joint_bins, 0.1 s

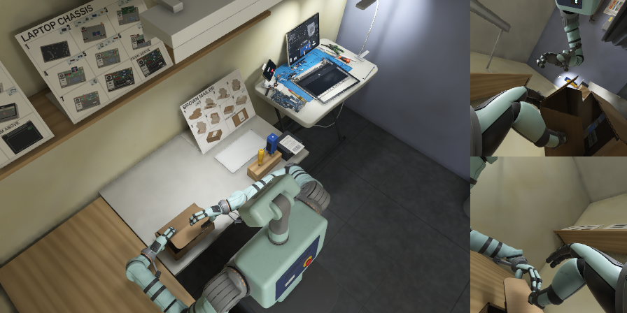R joints 43 40 -64 122 -15 -15 76, 367 88 208, 23 78 -58, 27 52 81, 58, tips 13 4 104, 17 75 105, 3 74 105. L joints 14 22 10 94 134 -100 -51, 439 188 130, 23 -71 -67, -5 68 -73, 49, tips 13 -9 104, 18 -73 105, 4 -68 105. Torso joints 250. Base. Camera -202 456 1597, 41 -42 -81, -71 -71 1

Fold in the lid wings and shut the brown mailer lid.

129 122 126 123 127 127 128 181 128 128 128 128 128 128 128 128 128 128 128 128 128 128 128 128 148 128 128 128 128 128 128 128 128 128 128 128 128 128
